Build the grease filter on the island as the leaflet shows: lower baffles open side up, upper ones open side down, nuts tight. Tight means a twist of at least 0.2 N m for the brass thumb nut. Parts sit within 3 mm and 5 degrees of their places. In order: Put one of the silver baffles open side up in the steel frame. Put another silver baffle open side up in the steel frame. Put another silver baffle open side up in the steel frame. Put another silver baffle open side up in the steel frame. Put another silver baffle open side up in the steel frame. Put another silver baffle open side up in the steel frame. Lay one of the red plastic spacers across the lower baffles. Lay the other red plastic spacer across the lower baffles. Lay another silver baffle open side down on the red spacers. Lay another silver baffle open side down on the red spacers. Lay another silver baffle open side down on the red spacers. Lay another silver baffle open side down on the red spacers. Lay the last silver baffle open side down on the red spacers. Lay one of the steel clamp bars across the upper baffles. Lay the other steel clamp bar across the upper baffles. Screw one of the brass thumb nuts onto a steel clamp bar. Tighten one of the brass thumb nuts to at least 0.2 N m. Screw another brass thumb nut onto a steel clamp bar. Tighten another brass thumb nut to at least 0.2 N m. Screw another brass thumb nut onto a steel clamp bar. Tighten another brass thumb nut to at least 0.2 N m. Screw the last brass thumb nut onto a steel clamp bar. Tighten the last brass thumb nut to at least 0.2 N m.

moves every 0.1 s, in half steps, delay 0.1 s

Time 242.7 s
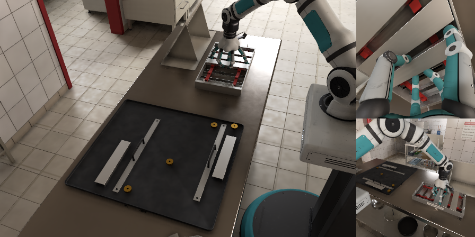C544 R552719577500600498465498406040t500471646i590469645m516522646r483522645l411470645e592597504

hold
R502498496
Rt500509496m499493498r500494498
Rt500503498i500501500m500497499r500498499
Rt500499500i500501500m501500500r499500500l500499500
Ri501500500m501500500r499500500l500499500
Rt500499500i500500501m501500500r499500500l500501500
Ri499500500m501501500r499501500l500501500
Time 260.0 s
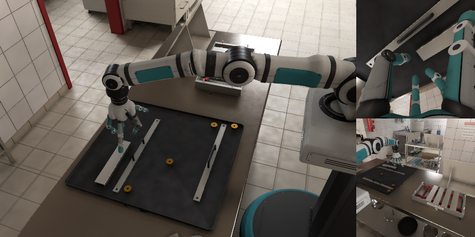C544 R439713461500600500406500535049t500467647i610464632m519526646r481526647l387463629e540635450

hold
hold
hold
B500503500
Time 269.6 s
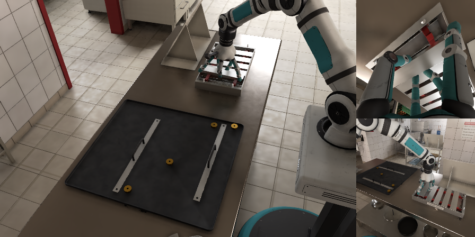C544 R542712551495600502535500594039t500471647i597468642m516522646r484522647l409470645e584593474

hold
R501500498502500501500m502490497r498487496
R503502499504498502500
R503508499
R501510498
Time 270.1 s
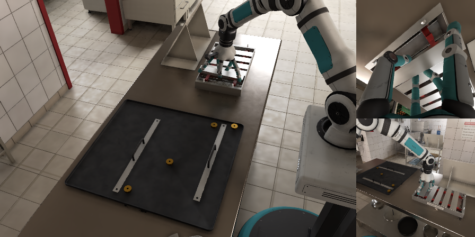C544 R542713551494600503534499594039t500471647i597468642m516522646r484522646l409470645e584593474

R504512497
R506512497501500498500
R506514497500500496500
R502512496497500494500
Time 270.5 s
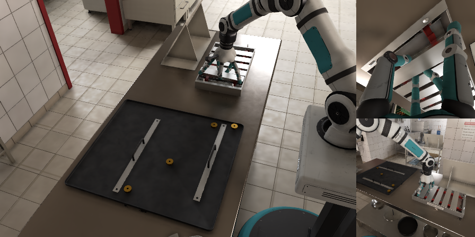C544 R542716551495600503534499594039t500471647i597468642m516522646r484522646l409469645e583595475

R499510497497500492500
R498506499497500492500
hold
hold
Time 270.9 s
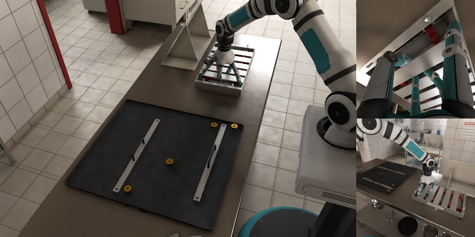C544 R542718551500600501534499594039t500471647i597468642m516522646r484522646l410469645e581598476

hold
R501500498t500508497i501500499m501495499r500495498
Rt500499500i501500500m500499500r500499500l500501500
R502492496m501500500r499500500l500499500
R502480496500500500500m500499500r500499500l499500500
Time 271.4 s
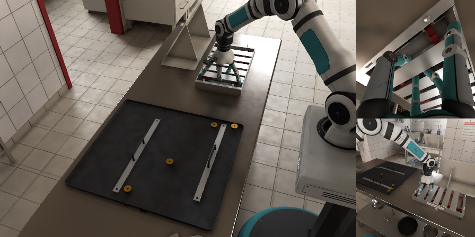C544 R542718551500600501535499594042t500469647i597468642m516523646r484523647l410469645e581597476

R499462497m501500500r499500500l500501500
R498448495r499500500l499501499
R491450486t500497499m503504499r496503499
R483464476500502500500t500492499i507498495m506508499r493508499l490497494
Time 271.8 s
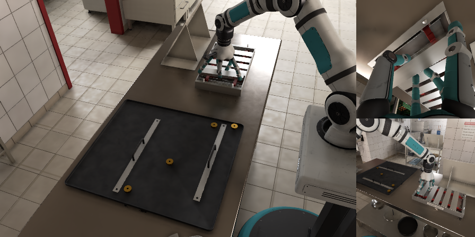C544 R541710550500600501535499594044t500469647i598468641m517523646r483524647l409470644e582593473

R468480458500504500500t500489500i510497492m507510500r492510500l487496492
R455490443500506500500t500489500i512496491m507510501r493510500l487496492
R445496428500506500500t500490500i509497492m507510501r494509500l488497492
R436498419500506500500t500489500i506498495m507510500r494509500l490498493
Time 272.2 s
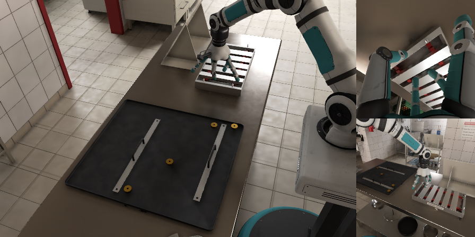C544 R532707539500600501538499592071t500456646i609464633m525535646r475534646l395465635e579588467

R433498413500508500500t500489500i504499497m507510500r493510500l493498494
R433498413499508502500t500489500m507510500r493510500
R434498416497508501500t500489500m507510500r493510500
R434498416498506499500t500490500i501500499m506509500r494509500l497499497
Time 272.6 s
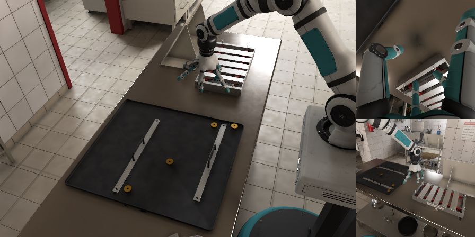C544 R517707520500600501544499590098t500442646i612464630m533546647r467546646l389464631e573585458

R434498416500506500500t500494500
R434498416499508502500m502503500
R434498416499508502500
R434498416499506502500i502499498
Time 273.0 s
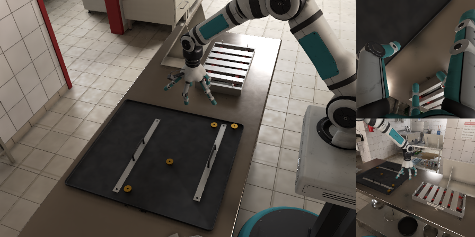C544 R504707504500600501548499588111t500436646i611464631m537552647r463551646l389464630e568584452

R434498416499506502500
R433498417497508501500
R433498417498508499500
R434498416500508500500
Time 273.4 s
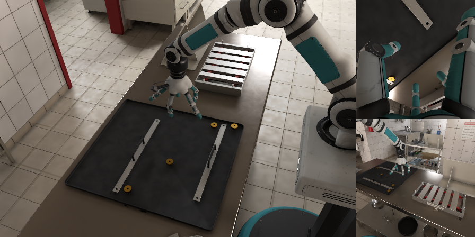C544 R488707484501600501553499585111t500436646i613463629m537552647r463552646l388464630e560586443

R434498416499508502500
R435498417499506502500
R434498418499506502500
R433498417499508502500
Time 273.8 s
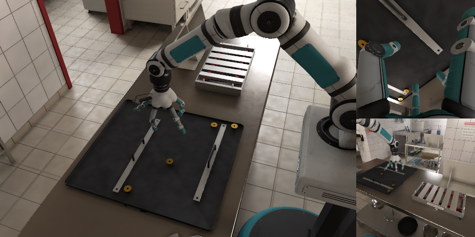C544 R475707468500600501557499582111t500436646i613463629m537552647r463552646l388464630e555588437

R434506418499508502500
R437514422499506502500
R447522434497506501500
R460526447
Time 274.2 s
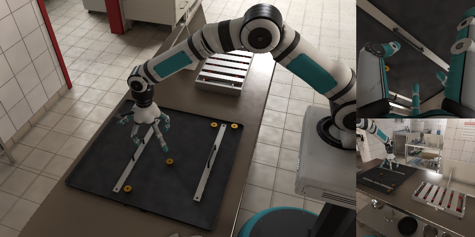C544 R459710449500600500562500578111t500436646i613463629m537552647r463552646l388464630e545596428

R473520466499502502500
R484510478
hold
R501500498500502500500
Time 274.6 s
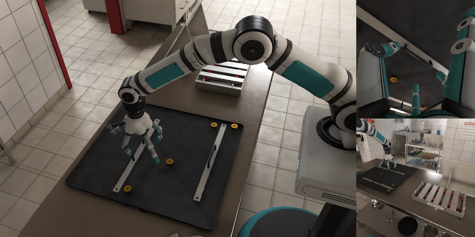C544 R454713443500600500563500578111t500436646i613463629m537552647r463552646l388464630e542600426

hold
hold
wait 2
R504496505
hold
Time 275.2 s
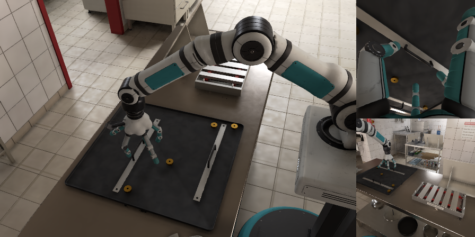C544 R454713443500600500563500577111t500436646i613463629m537552647r463552646l388464630e542600426

hold
hold
R509490509
R516480517
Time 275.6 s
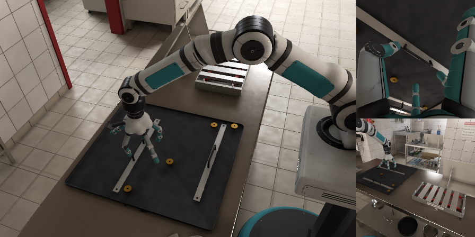C544 R455713444500600500563500577111t500436646i613463629m537552647r463552646l388464630e542600427

R529470531
R542468545
R555476563
R565488575501500498500
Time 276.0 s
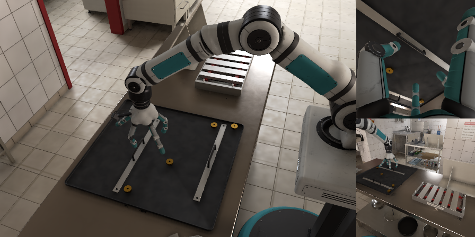C544 R463707453500600500563500577111t500436646i613463629m537552647r463552646l388464630e548593430

R569496579
R571498580503500499500
R572498583
R572498583
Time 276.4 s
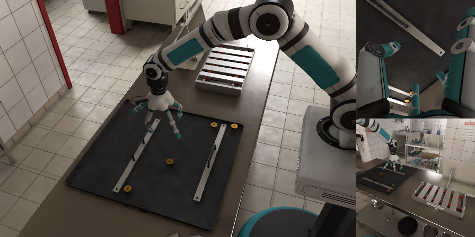C544 R476707469500600501563499577111t500436646i613463629m537552647r463552646l388464630e554589435

R572498583501500498500
R573500581502500496500
R570498582
R571498580
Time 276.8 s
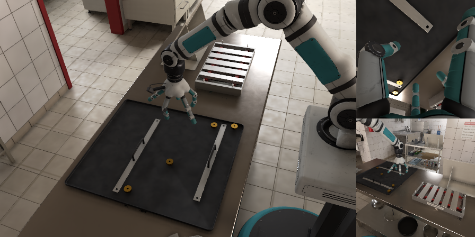C544 R493707489502600502563498577111t500436646i613463629m537552647r463552646l388464630e562585444

R573498581503500499500
R573498581
R571498580
R570498582501500498500
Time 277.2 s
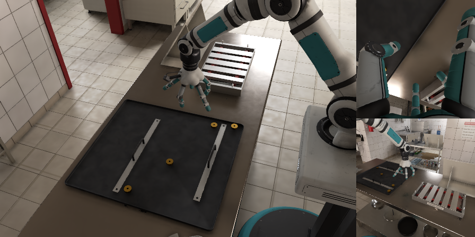C544 R506707504502600503563497577111t500436646i613463629m537552647r463552646l388464630e567583450

R570498582
R571498580504500497500
R571498580
R571498580
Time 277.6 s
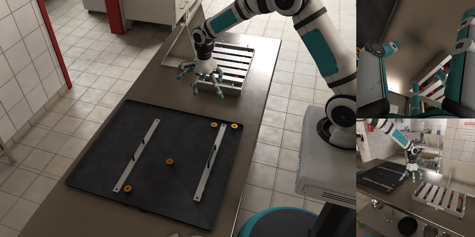C544 R523707524503600504563495577111t500436646i613463629m537552647r463552646l388464630e575585459

R571500580
R572500578503500499500
R569498579
R567498575
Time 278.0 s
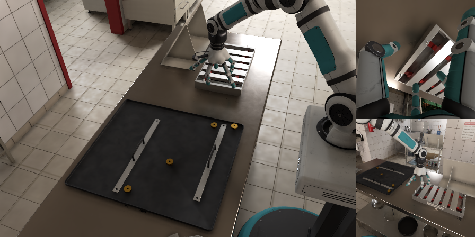C544 R538707542503600504563495577111t500436646i613463629m537552647r463552646l388464630e581588467

R557502564501500498500
R547504549
R531504532503500499500
R519504519503500499500
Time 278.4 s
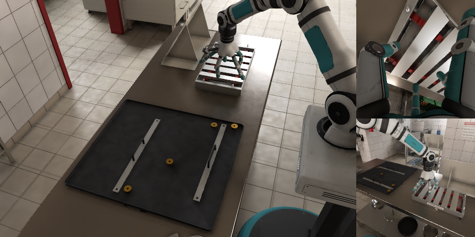C544 R548708553504600505563494577111t500436646i613463629m537552647r463552646l388464630e584592473

R510502507
hold
hold
hold
hold
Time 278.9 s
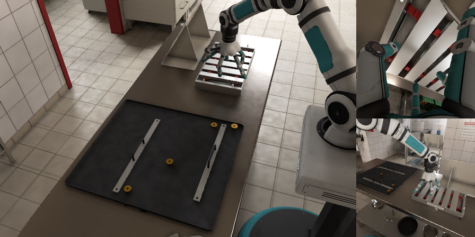C544 R549709555504600505563493577111t500436646i613463629m537552647r463552646l388464630e585592474

hold
R498498495
hold
hold
hold
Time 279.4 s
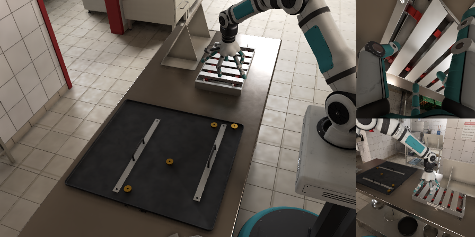C544 R548709554504600505563493577111t500436646i613463629m537552647r463552646l388464630e585592474

R501508498
R502518496
R504524497
R504522497
R501518498
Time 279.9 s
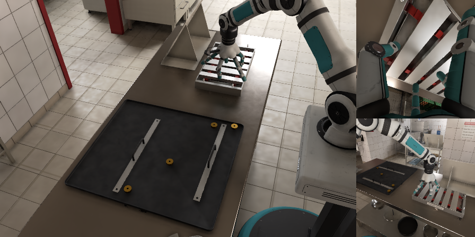C544 R548712554504600505563493577111t500436646i613463629m537552647r463552646l388464630e584594475

R501510498
R502504501
R504500505
R505498507
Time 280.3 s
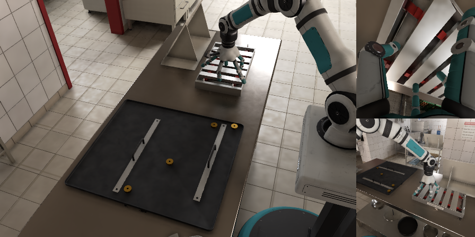C544 R549715555504600505563493577111t500436646i613463629m537552647r463552646l388464630e584595476

R505498507
R505498507
R504498505
hold
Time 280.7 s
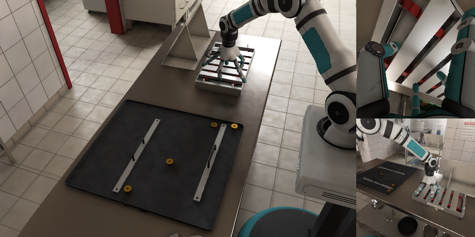C544 R550716557504600505563493577111t500436646i613463629m537552647r463552646l388464630e584596477

R501496498
R498492495
R497486489
R496476487
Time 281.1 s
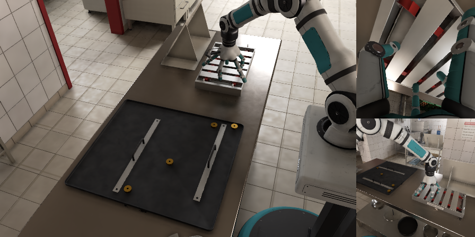C544 R549715556504600505563493577111t500436646i613463629m537552647r463552646l388464630e584595476

R498470487
R500470491
R500474496
R502484496
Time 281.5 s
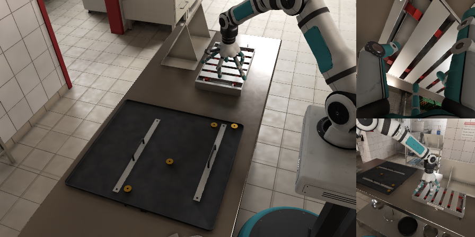C544 R549709555504600506563493577111t500436646i613463629m537552647r463552646l388464630e585592474

hold
hold
hold
R495494493
R487490482
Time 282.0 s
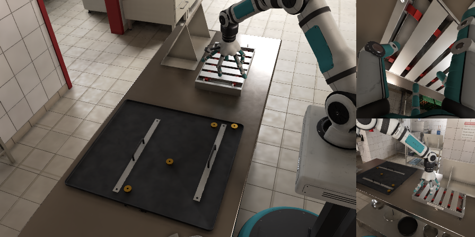C544 R549708554504600505563493577111t500436646i613463629m537552647r463552646l388464630e585592473

R475492466
R464496452
R449498437
R438498425499500502500
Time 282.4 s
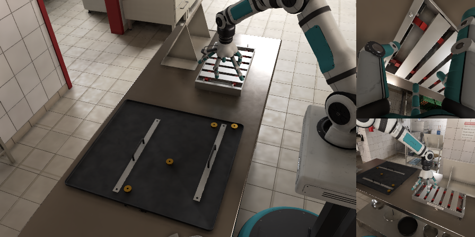C544 R542707547504600506563493577111t500436646i613463629m537552647r463552646l388464630e582588468

R433498417
R433496417497500501500
R433498417
R433498417
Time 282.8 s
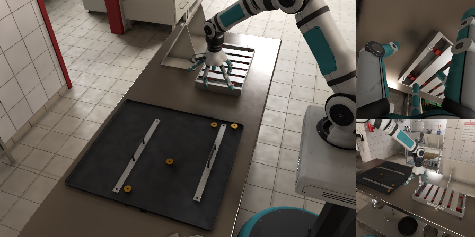C544 R527707529504600505563494577111t500436646i613463629m537552647r463552646l388464630e576585460

R433498417499500502500
R433498417498500504500
R433498417
R433498417497500501500
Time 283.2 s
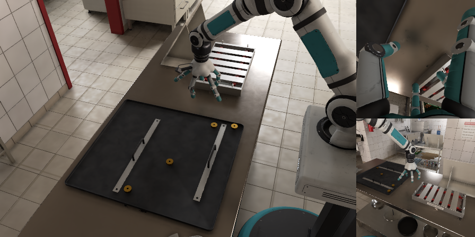C544 R513707512503600504563495577111t500436646i613463629m537552647r463552646l388464630e570583452

R432498419497500501500
R432498419
R433498417498500504500
R433498417
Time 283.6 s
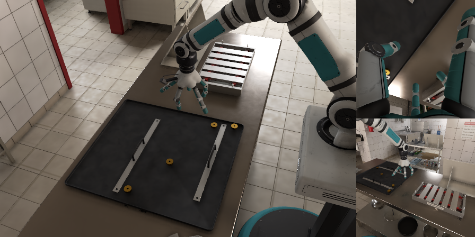C544 R499707496503600503563496577111t500436646i613463629m537552647r463552646l388464630e565584447

R434498418
R433498420497500501500
R433498420
R432498419
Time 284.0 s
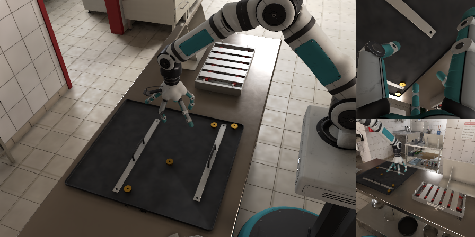C544 R484707478502600502563497577111t500436646i613463629m537552647r463552646l388464630e558586440

R433500417498500504500
R433500420
R435506421
R438514425497500501500
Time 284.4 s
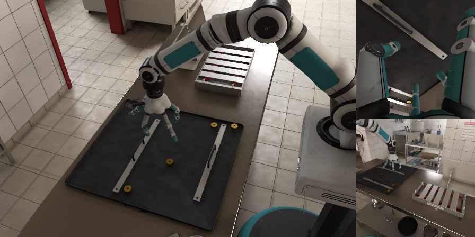C544 R467707458501600502563498577111t500436646i613463629m537552647r463552646l388464630e549592431

R446522436
R458524451
R473518466498498504500
R486510479
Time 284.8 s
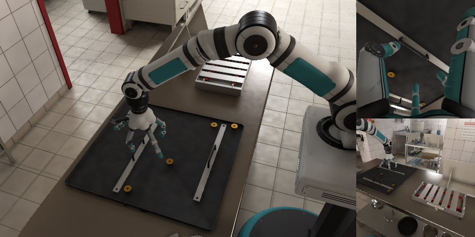C544 R456712445501600501563499577111t500436646i613463629m537552647r463552646l388464630e543599427

R496502491499500502500
hold
hold
hold
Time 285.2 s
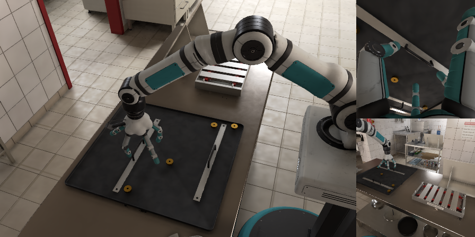C544 R455713443500600500563500578111t500436646i613463629m537552647r463552646l388464630e542600426

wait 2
R504498505
hold
R503498504
hold
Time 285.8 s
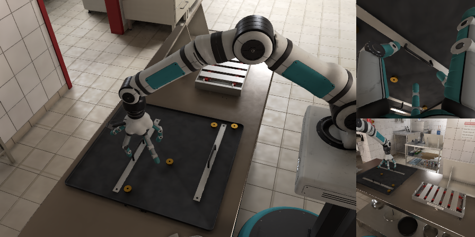C544 R455713444500600500563500578111t500436646i613463629m537552647r463552646l388464630e542600426

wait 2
R502500501
R502508501
R504518502
R504526502
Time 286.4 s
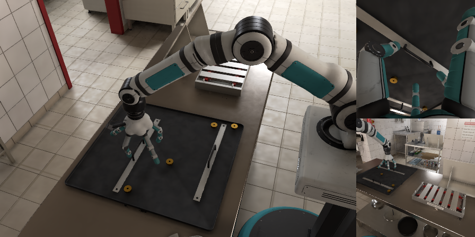C544 R455716444500600500563500578111t500436646i613463629m537552647r463552646l388464630e541601426

R502528501
R503524499
R503518499
R504510502
